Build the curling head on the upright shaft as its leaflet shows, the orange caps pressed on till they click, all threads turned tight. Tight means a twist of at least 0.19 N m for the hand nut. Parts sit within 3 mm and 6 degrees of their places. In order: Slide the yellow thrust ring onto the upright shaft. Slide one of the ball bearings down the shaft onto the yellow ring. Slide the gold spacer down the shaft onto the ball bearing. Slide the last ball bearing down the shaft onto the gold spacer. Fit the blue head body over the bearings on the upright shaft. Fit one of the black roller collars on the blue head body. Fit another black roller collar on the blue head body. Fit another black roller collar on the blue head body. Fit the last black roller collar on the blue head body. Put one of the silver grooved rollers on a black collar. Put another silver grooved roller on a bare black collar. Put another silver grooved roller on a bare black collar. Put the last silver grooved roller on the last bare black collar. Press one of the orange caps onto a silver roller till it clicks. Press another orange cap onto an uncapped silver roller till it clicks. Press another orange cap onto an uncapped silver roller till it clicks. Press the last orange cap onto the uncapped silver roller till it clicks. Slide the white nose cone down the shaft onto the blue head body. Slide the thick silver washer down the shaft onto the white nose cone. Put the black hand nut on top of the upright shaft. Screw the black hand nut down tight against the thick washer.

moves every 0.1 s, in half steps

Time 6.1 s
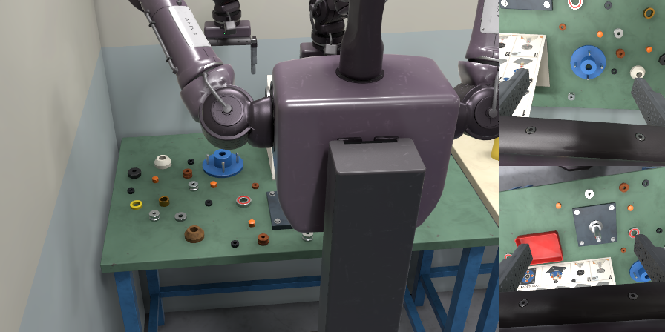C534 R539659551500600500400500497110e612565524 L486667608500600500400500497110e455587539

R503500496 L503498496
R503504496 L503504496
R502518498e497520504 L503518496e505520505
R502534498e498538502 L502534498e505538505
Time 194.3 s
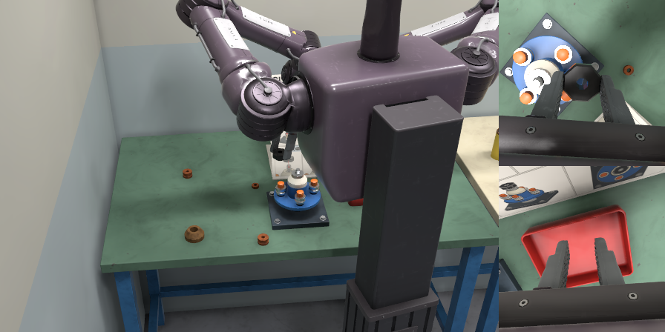C534 R586733613500600500599500490027e651631610 L520717589481597482432500573038e474611575

L577476472500470498500e545484511
L558482477500478500500e537484508
L535498485e523500510
L515512494500496498500e511510510
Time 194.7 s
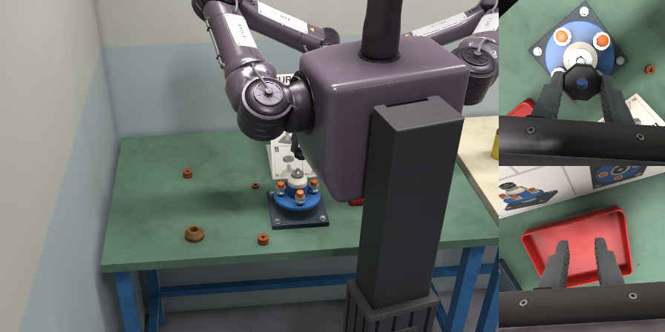C534 R586733613500600500599500490027e651631610 L531715585483596480423500563038e482609578

L503512496
hold
L499500496
hold
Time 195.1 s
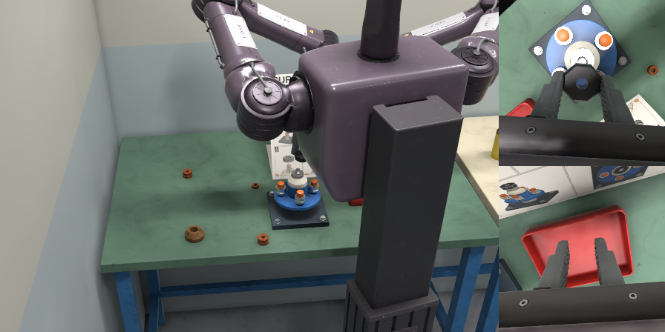C534 R586733613500600500599500490027e651630610 L531716585484597480422500563038e482610578

hold
hold
L496500499
L494500499
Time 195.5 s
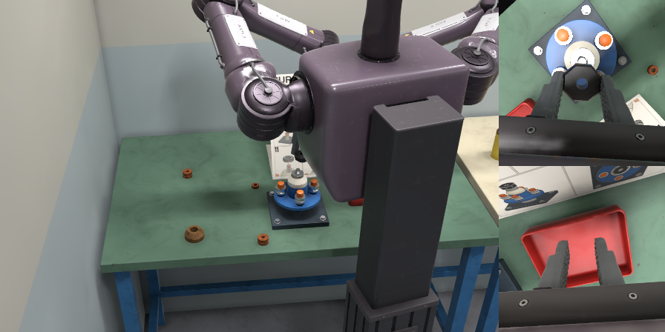C534 R586733613500600500599500490027e651630610 L531716585484597480422500563038e482610578

L496500497
hold
hold
L492510487
L485520477
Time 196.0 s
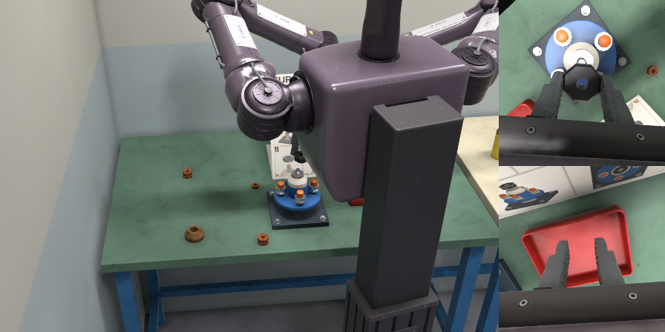C534 R586733613500600500599500490027e651630610 L530718584484597480422500563038e481611578

L487522480
L492520487
L495518493
L498516498
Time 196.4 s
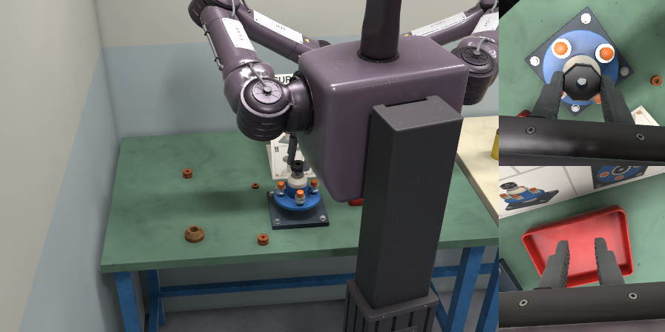C534 R586733613500600500599500490027e651630610 L528722581484597480422500563038e480613579

L498514498
hold
hold
L498498498
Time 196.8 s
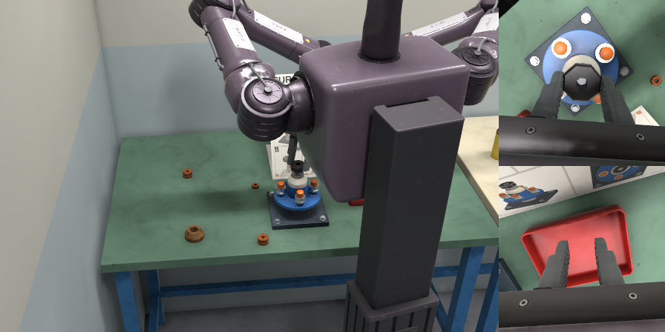C534 R586733613500600500599500490027e651630610 L528722581484597480422500563038e480613579

L500484498
L502472500
L505464505
L510460514
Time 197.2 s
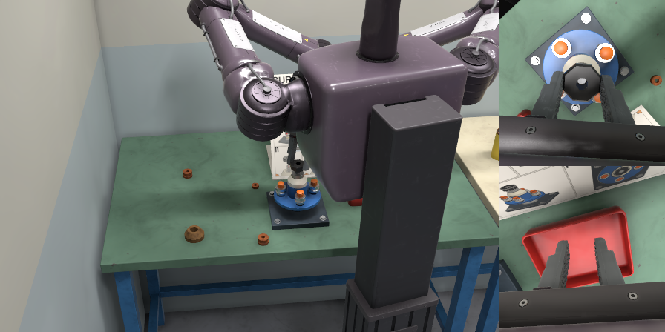C534 R586733613500600500599500490027e652630610 L529720582484597480422500563038e479612578

L513474518e518482499
L508494511
hold
hold
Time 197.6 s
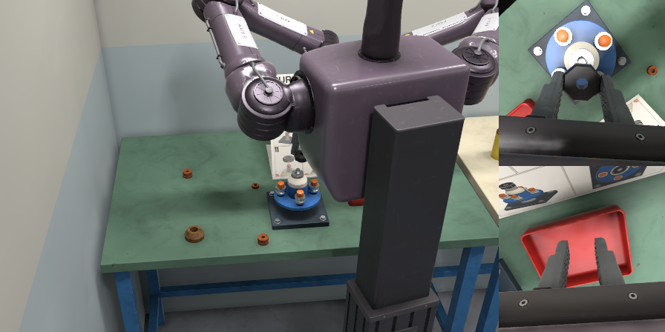C534 R586733613500600500599500490027e651630610 L531716585484597480422500563038e482610578

hold
hold
hold
hold
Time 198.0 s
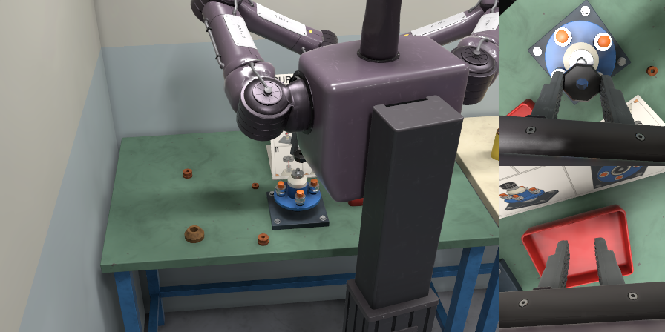C534 R586733613500600500599500490027e651630610 L531716585484597480422500563038e482610578

L501500496
hold
hold
L498498498
hold
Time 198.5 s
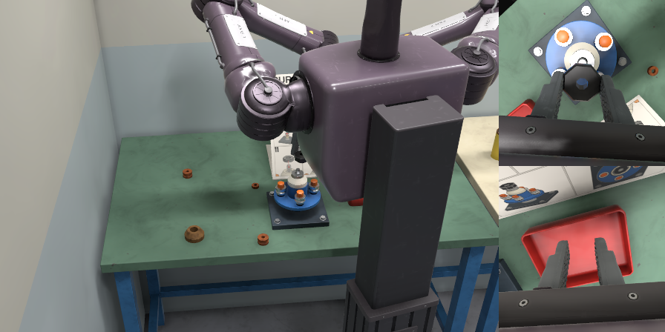C534 R586733613500600500599500490027e651630610 L531717584484597480422500563038e482610578

L495504493
L488516484
L487522482
L488520486
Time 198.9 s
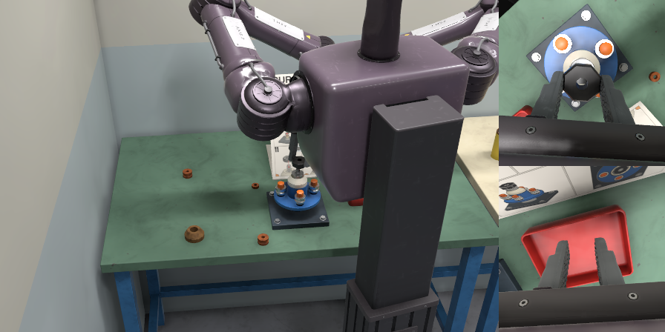C534 R586733613500600500599500490027e651630610 L529720582484597480422500563038e480612578

L494520489
L497518493
L500514498
hold
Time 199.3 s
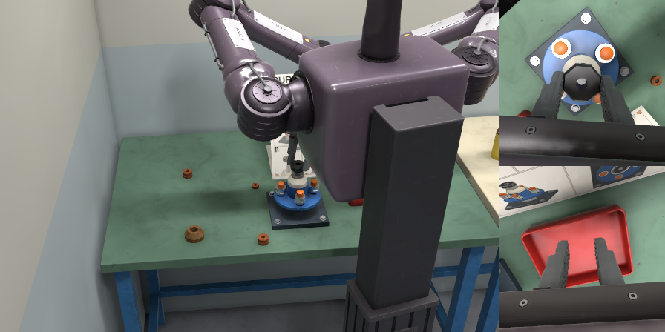C534 R586733613500600500599500490027e651630610 L528722581484597480422500563038e480613579

hold
hold
L498498498
L500484498
L502474500
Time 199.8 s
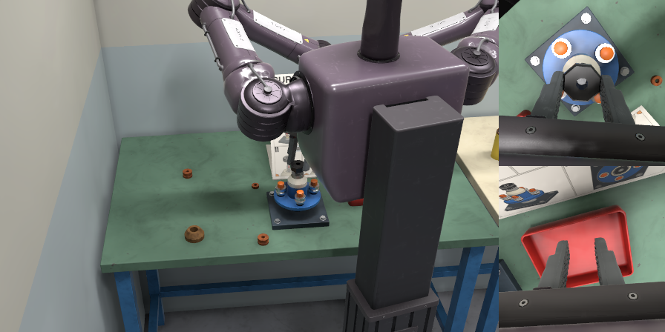C534 R586733613500600500599500490027e651631610 L528722581484597480422500563038e480613579

L505464505
L512458512
L516474517e518482499
L508496511
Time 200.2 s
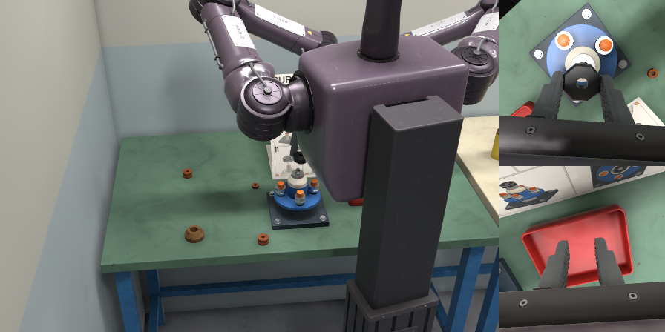C534 R586733613500600500599500490027e652630610 L530716583484597480422500563038e481610578

hold
hold
hold
hold
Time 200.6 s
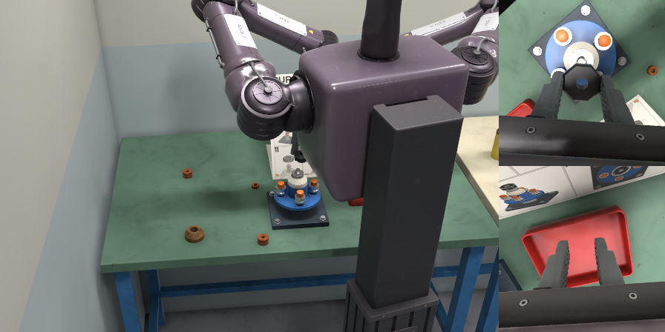C534 R586733613500600500599500490027e651630610 L531717585484597480422500563038e482610578

hold
L494508487
L485516477
L485518479
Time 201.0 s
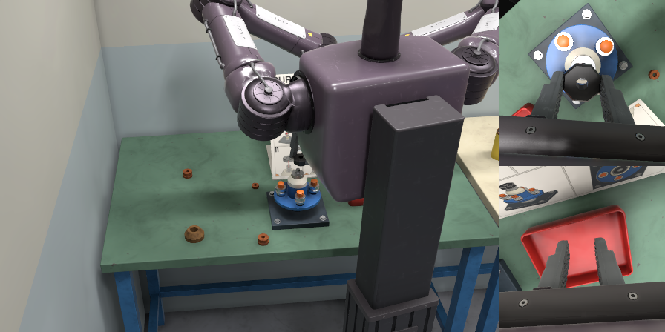C534 R586733613500600500599500490027e651630610 L530718582484597480422500563038e480611578

L490516486
L495516493
L499514496
L501508496
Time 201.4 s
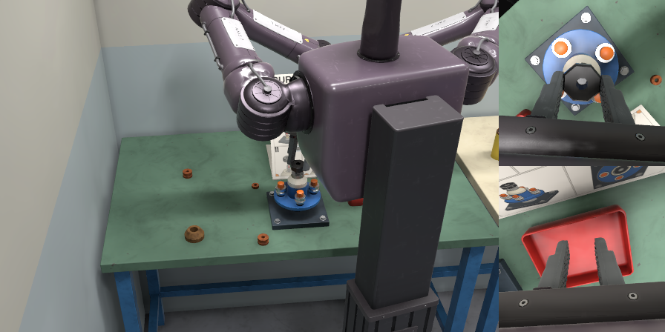C534 R586733613500600500599500490027e651630610 L528722581484597480422500563038e480613579

hold
hold
L499504494498516500500
L499504494498532500500
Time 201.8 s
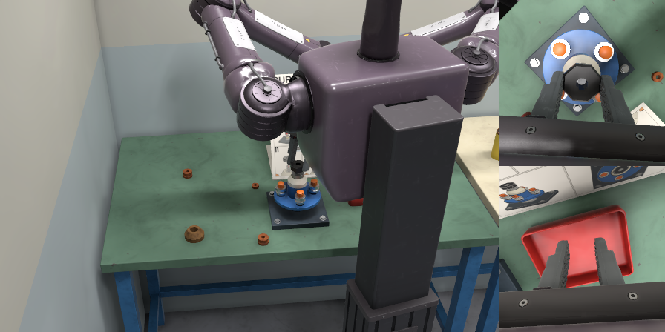C534 R586733613500600500599500490027e651630610 L528722581482597482428500569038e480613579

L499504494498536500500
L499504494498536500500e526488502
L499504494498538500500
L499504496498538500500
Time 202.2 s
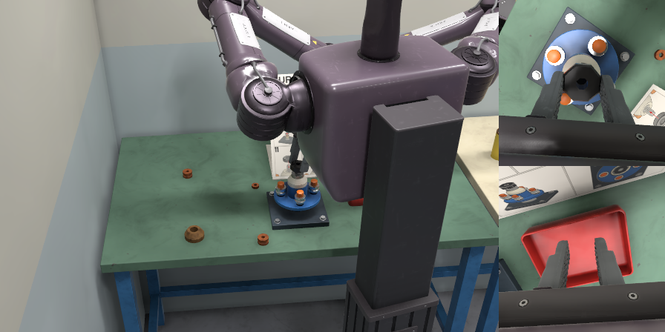C534 R586733613500600500599500490027e651630610 L528722581478597486446500584038e485610579

L499504496500536500500
L499504494500536500500
L499504496498536500500
L499504496498534500512
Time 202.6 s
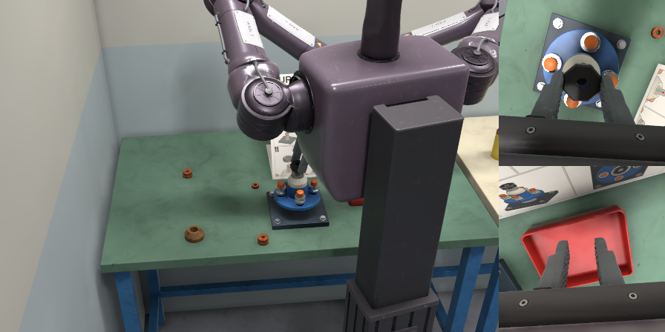C534 R586733613500600500599500490027e651630610 L528722581475597494474500597038e488608579

L499504496500522500500
hold
hold
hold
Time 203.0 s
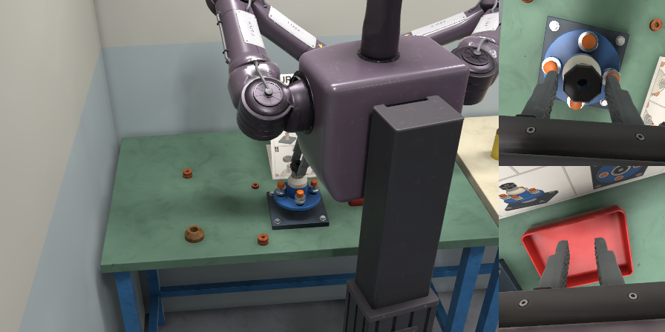C534 R586733613500600500599500490027e651630610 L528723581475597495480500598050e489607579

hold
hold
L501500496501500492500
L501502496503500482500
L496502497504500474500e433500475
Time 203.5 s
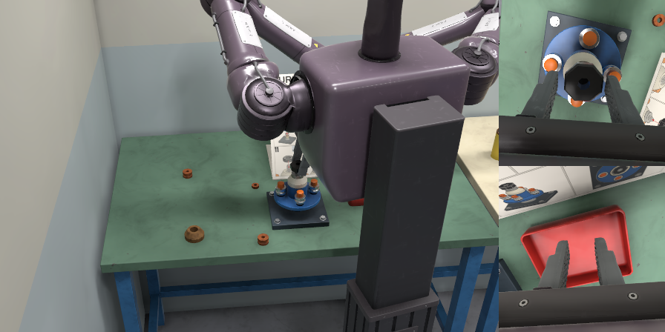C534 R586733613500600500599500490027e651630610 L529723581481598496480500598050e484608578

L498502498507502471500
L498500498506500475500
L501500496503500484500
L502500498501500492500
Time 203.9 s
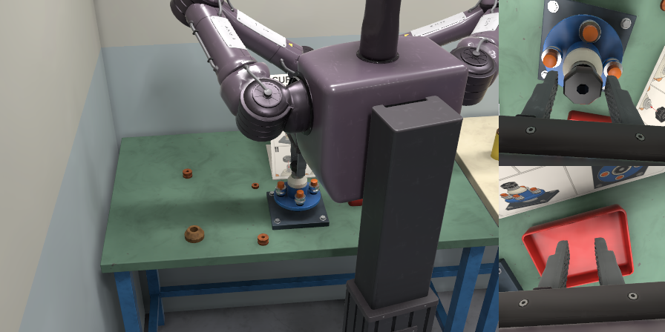C534 R585733613500600500599500490027e652631610 L528723581499600499481500598050e471609572

hold
hold
hold
hold
hold
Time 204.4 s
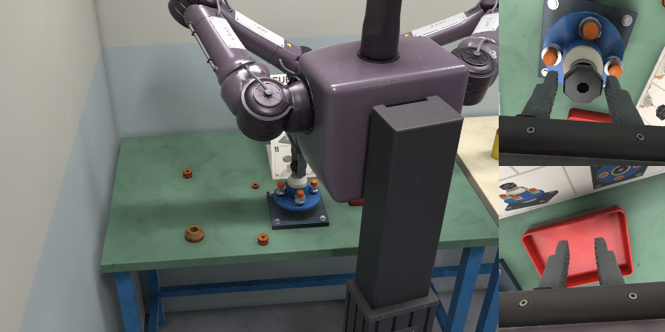C534 R586733613500600500599500490027e652631610 L529723581500600500481500598050e470609572

L496500497
hold
hold
hold
L498500498500458500500
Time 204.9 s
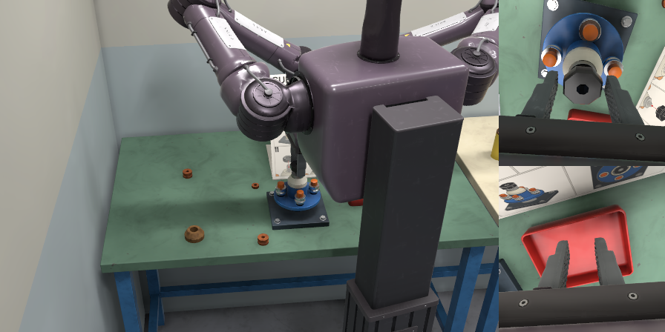C534 R586733613500600500599500490027e652631610 L528723581500600500481500598050e470609572

L498500498500416500500e489516502
L498500498500404500500
L500498498502410500460
L500498498500442500460
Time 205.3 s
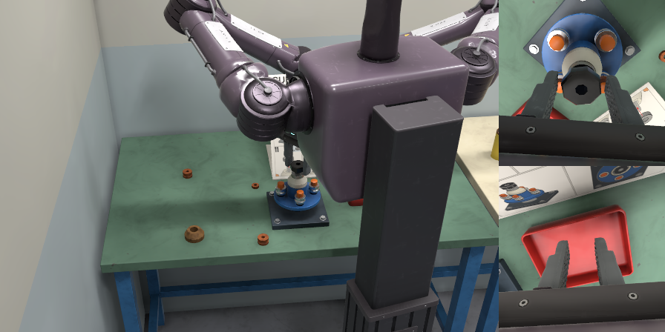C534 R586733613500600500599500490027e651631610 L528724581500600500424500565050e467613572

L498498498500476500460
L498500498500492500500
hold
L498500498500500500461
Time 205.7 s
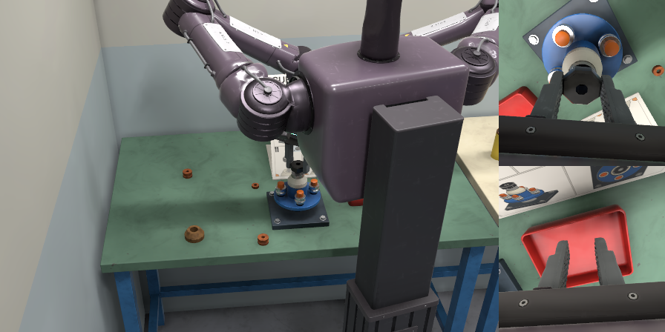C534 R586733613500600500599500490027e651631610 L528723581500600500417500556038e466614572

hold
hold
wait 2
L498500498500544500500e510486500
L498500498500588500500
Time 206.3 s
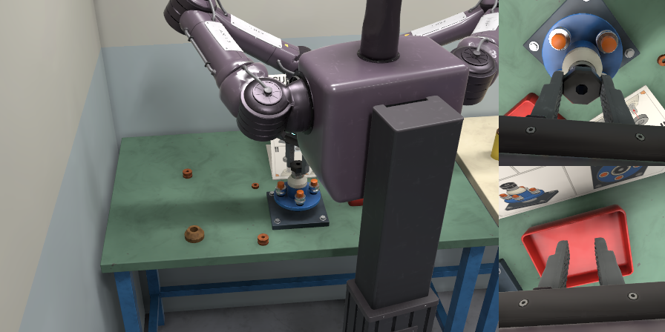C534 R586733613500600500599500490027e651630610 L528723581500600500432500574038e467612572

L498500498500600500500
L498500498500600500500e514480498
L500500498500600500500
L501500496500600500500e514480498
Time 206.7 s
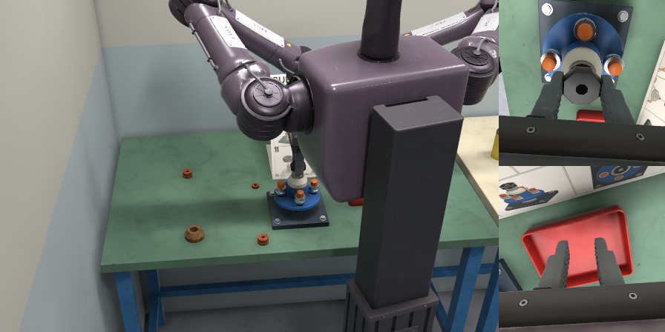C534 R586733613500600500599500490027e651630610 L528724581500600500503500600038e470608572

L501500496500602498500
L501500496500602500500e515480496
L499500496500602500500
L499500496500600498500e515480494
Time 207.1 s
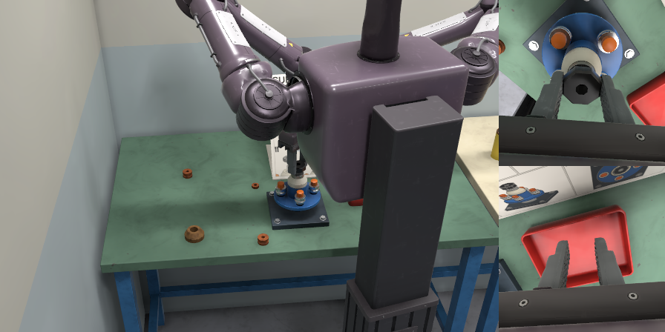C534 R586733613500600500599500490027e651631610 L528724581500600500573500569038e474604571

L499500496500600498500
L499500496500602500500
L499500496500602500500e519482495
L499500496498600498500
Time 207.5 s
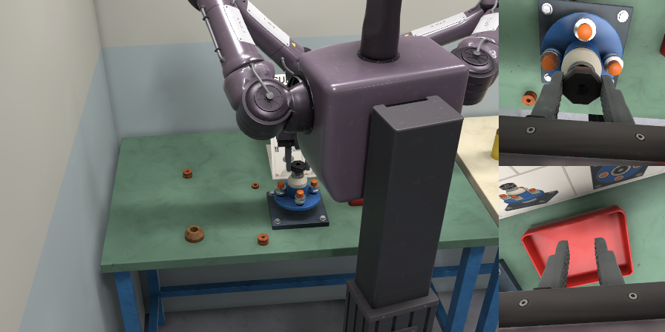C534 R586733613500600500599500490027e651631610 L528724581500600500600500498038e479599570

L499500496498600500500e519482495
L499500496498602500500
L497500495498602500500e521482495
L497500495498600500500
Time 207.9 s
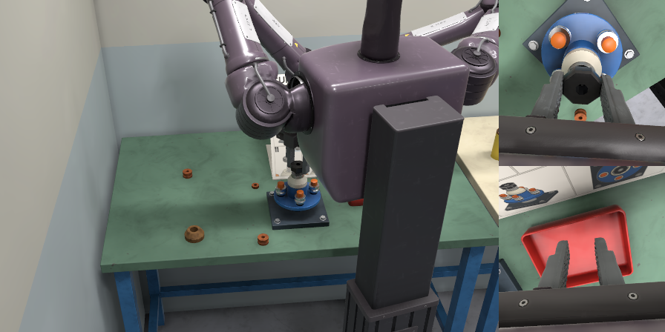C534 R586733613500600500599500490027e651631610 L529724581500600500569500428038e483595568

L497500495498600500500e502498500
L497500495498600500500
L497500495498600500500e504498501
L497500495498602500500e493506503
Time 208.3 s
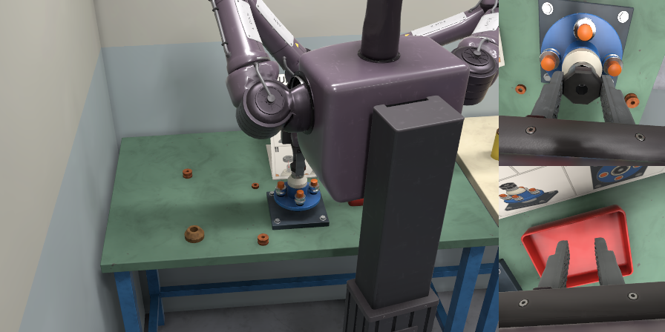C534 R586733613500600500599500490027e651630610 L529724581500600500499500400038e485594568

L497500495498602500500
L496500497498600500500e500502502
L496500497500600500500e497504504
L496500497500600500500
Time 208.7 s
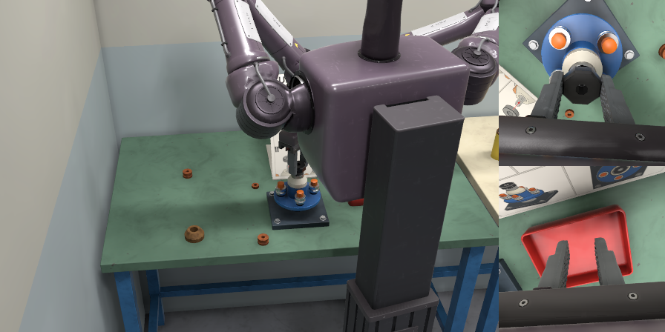C534 R586733613500600500599500490027e651630610 L529724581501600500436501423038e484594568

L496500497500600502500
L496500497500594502512
L496500497500558500500
hold
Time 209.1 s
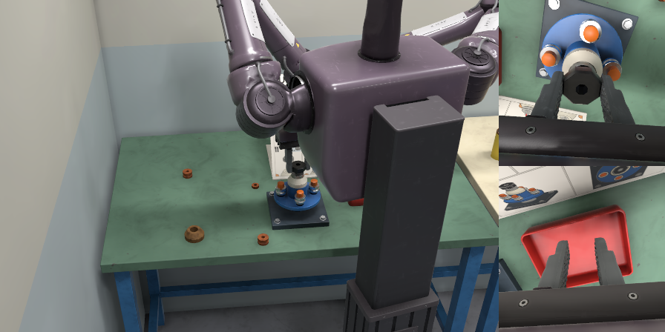C534 R586733613500600500599500490027e651630610 L528724581501600500403501477038e488591567

L498500498500502502500
hold
hold
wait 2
L498498498
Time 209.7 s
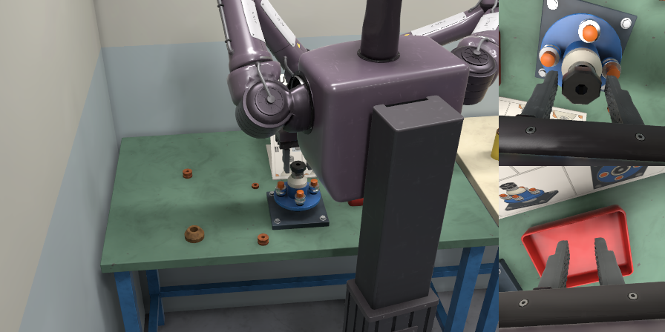C534 R586733613500600500599500490027e651630610 L528724581500600500403500477050e489591567

L498498498500494500500
L498500498500458500500
L498500498500418500500
L498498498500402500500e475516506
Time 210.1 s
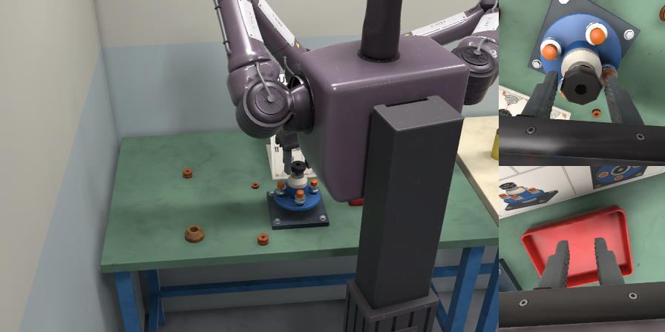C534 R586733613500600500599500490027e651630610 L528724581500600499415499447050e486593568

L498498498500400500500
L500500498502400500500
L500500498502400500500e479520507
L498500498500400500500
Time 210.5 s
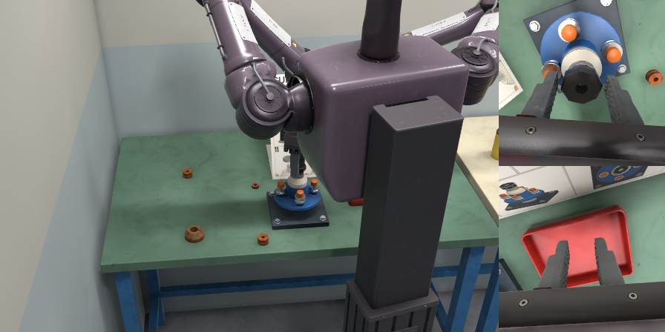C534 R586733613500600500599500490027e651630610 L528724581500600500476500403050e481597569

L499498496500398500500
L498498498500398500500e481518505
L498500498500400500500
L500500498502400500500
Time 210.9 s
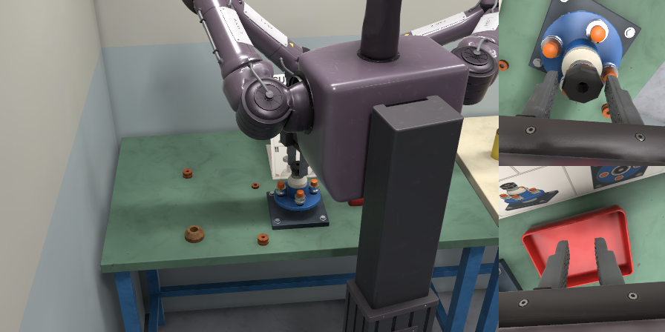C534 R586733613500600500599500490027e651630610 L528724581500600499552499415050e476601570

L500500498502400500500
L499500496500400500500e485518504
L498498498500400500500
L498498498500400502500
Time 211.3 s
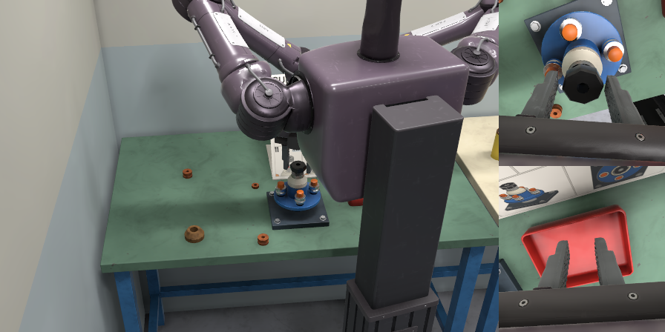C534 R586733613500600500599500490027e651630610 L528724581500600500597500476050e472606571

L500500498500398500500
L500500498500398500500e488520502
L500500498500400500500
L499498496500400500500
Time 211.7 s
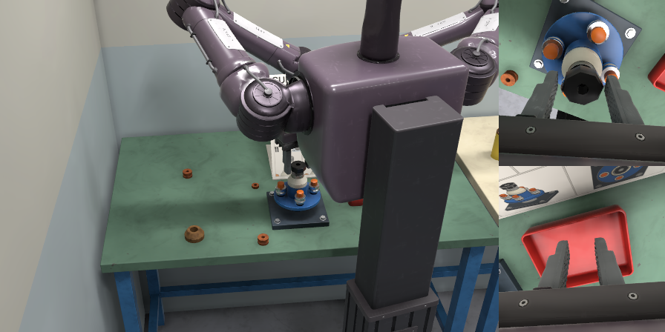C534 R586733613500600500599500490027e652631610 L528724581500600500586500551050e469611572

L499498496500400500500e489518502
L499500496500400502500
L500500498500400502500
L500500498500400500500e489520502
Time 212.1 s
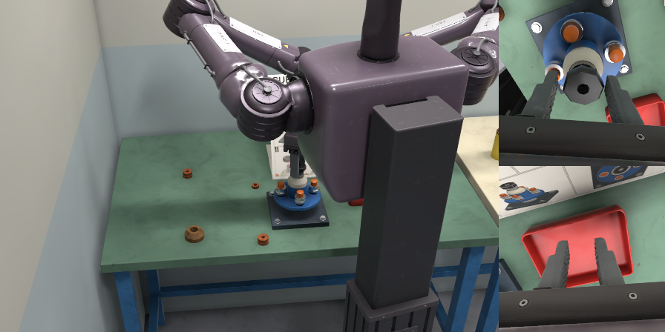C534 R586733613500600500599500490027e651631610 L528724581500600500525500597050e466615573

L498500498500400500500
L498498498500400500500
L498498498500398500500e492514499
L500500498500398500500
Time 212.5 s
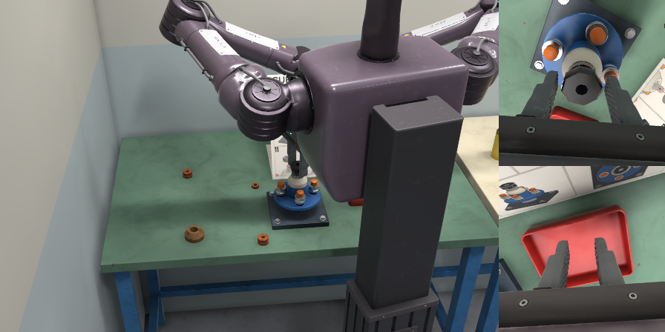C534 R586733613500600500599500490027e651631610 L528724581500600500449500586050e464619573

L501500496500406502460
L501500496500440500460
L500498498500476500460
L498498498500492500500
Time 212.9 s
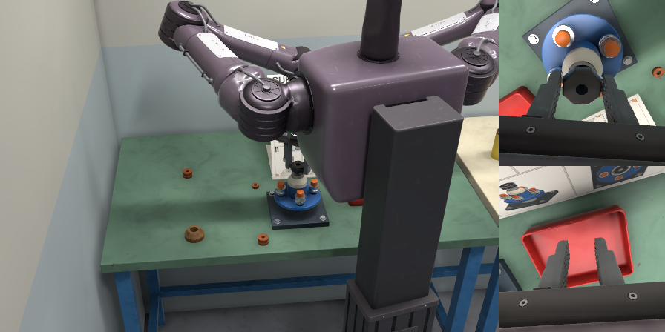C534 R586733613500600500599500490027e652631610 L528724581500600499416500554039e463622573

L498500498502498500461
hold
hold
hold
L498500498500546500500e504490501
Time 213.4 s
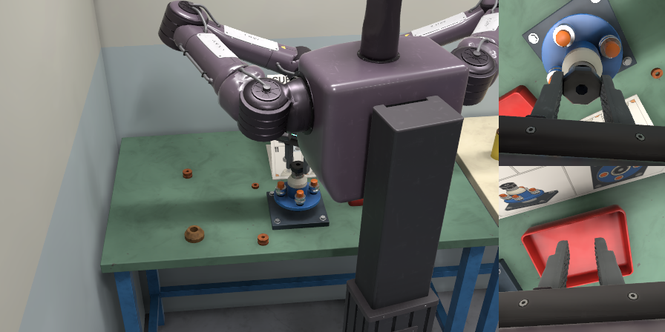C534 R586733613500600500599500490027e652631610 L528724581500600500415500553038e463622573

L498500498500592500500
L498500498500608500500e510478500
L498500498500608500500
L500500498500606498500
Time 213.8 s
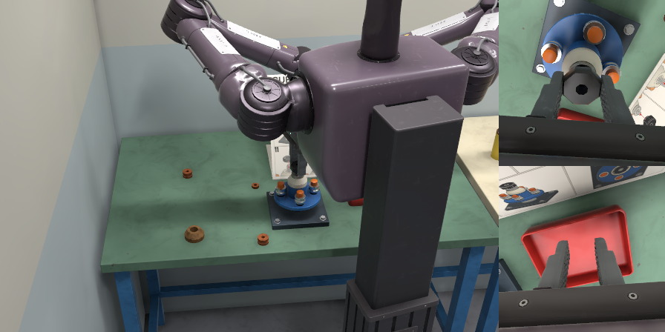C534 R586733613500600500599500490027e651630610 L528724581500600500466500594038e465618573

L501500496500608498500e509480497
L501500496500608498500
L501500496500608498500
L499500496500608498500e511480496
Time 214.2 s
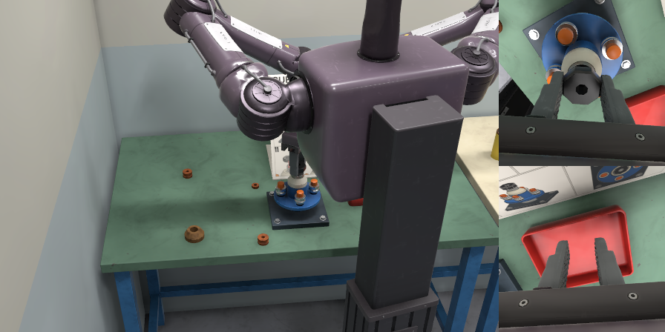C534 R586733613500600500599500490027e651630610 L528724581500600500555500583038e467614573

L499500496500608498500
L499500496500608498500
L499500496498608498500e513478494
L499500496498608500500
